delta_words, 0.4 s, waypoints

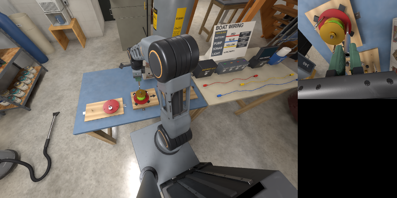R -72 507 485, 0 100 0, -5 0 100, 13. Base. Head -22 58. Camera 1536, 0 85 53, 100 0 0

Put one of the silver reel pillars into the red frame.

R left 1 down 45 tipaway 0 close 12 B500500500
